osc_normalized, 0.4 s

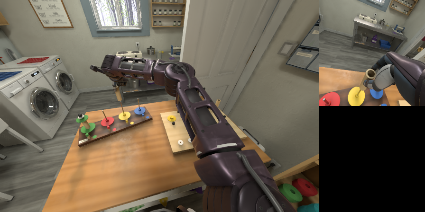R 689 -123 249, 23 26 -94, 75 -66 0, 11, tips 12 22 105, 13 54 105, 6 37 53, -8 35 47, -18 35 43. Base. Head -32 39. Camera 124 -48 550, 65 -41 -64, -53 -85 0

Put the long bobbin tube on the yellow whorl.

[0.006, 0.003, -0.196, 0.000, 0.000, 0.000, 1.00, 0.000, 0.000, 0.000, 0.000, 0.000, 0.000, 0.000, 0.000, 0.000, 0.000, 0.000, 0.000, 0.000, 0.000, 0.000, 0.000, 0.000, 0.000, 0.000, 0.000]
